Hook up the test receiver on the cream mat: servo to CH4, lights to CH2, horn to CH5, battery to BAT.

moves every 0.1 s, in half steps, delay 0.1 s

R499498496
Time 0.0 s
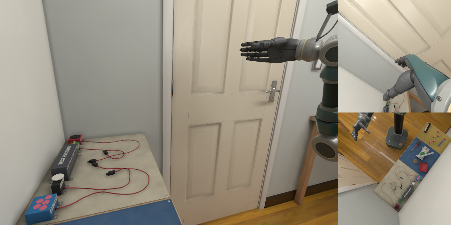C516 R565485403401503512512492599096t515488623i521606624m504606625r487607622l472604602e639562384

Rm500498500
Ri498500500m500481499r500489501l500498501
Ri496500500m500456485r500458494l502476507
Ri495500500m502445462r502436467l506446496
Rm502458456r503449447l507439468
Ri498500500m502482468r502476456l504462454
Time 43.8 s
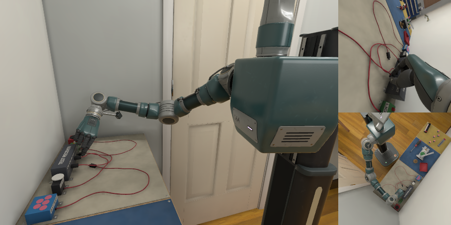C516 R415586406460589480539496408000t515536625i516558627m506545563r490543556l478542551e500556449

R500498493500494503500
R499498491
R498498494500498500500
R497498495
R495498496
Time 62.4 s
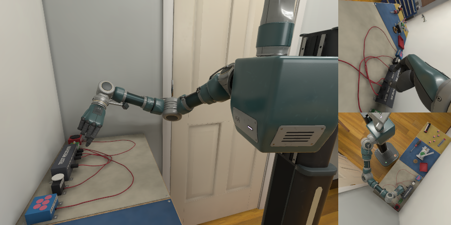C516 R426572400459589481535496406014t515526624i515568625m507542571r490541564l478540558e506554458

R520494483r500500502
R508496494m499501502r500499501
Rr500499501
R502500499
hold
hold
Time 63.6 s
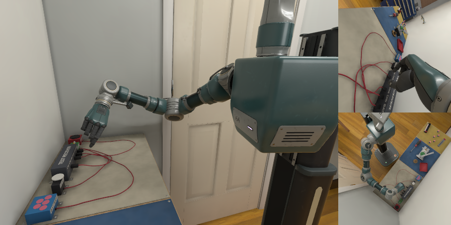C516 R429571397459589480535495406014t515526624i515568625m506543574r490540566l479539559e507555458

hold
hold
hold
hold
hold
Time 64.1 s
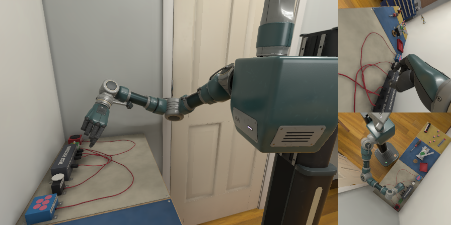C516 R429571397459589480535495406014t515526624i515568625m506543574r490540566l479539559e507555458

done
